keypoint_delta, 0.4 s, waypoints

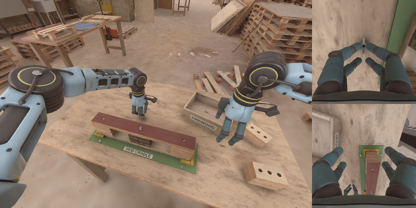R 237 362 245, -1 100 0, -30 0 -95, 84, tips 19 -50 131, 19 50 131, -19 50 131, -19 -50 131. L -83 510 447, 0 100 1, -30 1 -95, 8, tips 19 12 131, 19 -12 132, -19 -13 131, -19 11 131. Base. Camera 563, 0 71 71, 100 0 0

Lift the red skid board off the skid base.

R499500500501500495502500504t500501500i500500500m500500500r500500500 L505411461477500427522499571t500538501i500463499m500462500r500538500 B500500500
